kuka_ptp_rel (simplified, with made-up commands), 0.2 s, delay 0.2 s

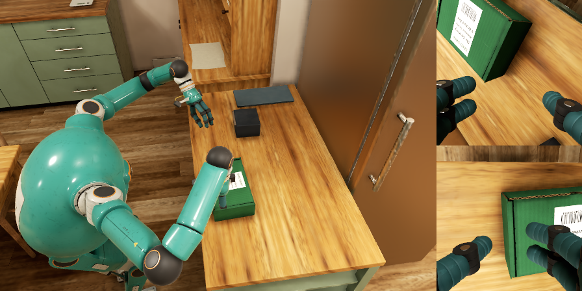R joints 101 97 -46 111 116 -98 -33, 439 -305 1022, 5 18 -98, 18 97 18, 30, tips 0 -24 146, 12 23 147, -12 23 147. L joints 96 57 -30 109 96 -86 -1, 508 47 1035, 18 -59 -79, -23 76 -61, 60, tips 0 39 146, 12 -38 146, -12 -38 146. Torso joints 376. Base. Camera 227 -905 1898, 24 67 -71, 93 -36 -3

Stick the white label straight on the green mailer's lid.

R: PTP_REL {A1 -0.98, A2 2.35, A3 -0.12, A4 -1.04, A5 1.51, A6 0.43, A7 -2.89}
R: GRIP(30.2)
L: PTP_REL {A1 -0.04, A2 -0.01, A3 -0.01, A4 -0.13, A5 0.01, A6 0.01, A7 -0.13}
L: GRIP(60.3)
